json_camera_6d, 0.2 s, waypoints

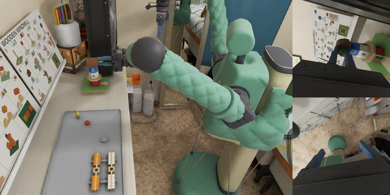R 84 -397 1301, -4 79 61, 15 -60 79, 110. L -251 -198 1170, -99 4 -13, -5 79 61, 21. Base. Camera 1714, 5 -79 -61
{"right": {"position": [0.084, -0.397, 1.301], "rotation": [-0.987, -0.127, 0.094, 0.152, -0.598, 0.787], "gripper": 0.110}, "left": {"position": [-0.251, -0.198, 1.170], "rotation": [-0.129, -0.606, 0.785, -0.046, 0.794, 0.606], "gripper": 0.021}, "base": [0.000, 0.000, 0.000]}

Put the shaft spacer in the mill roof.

{"right": {"position": [0.084, -0.397, 1.300], "rotation": [-0.987, -0.127, 0.094, 0.152, -0.599, 0.786], "gripper": 0.110}, "left": {"position": [-0.251, -0.198, 1.170], "rotation": [-0.128, -0.608, 0.784, -0.046, 0.793, 0.607], "gripper": 0.032}, "base": [0.000, 0.000, 0.000]}
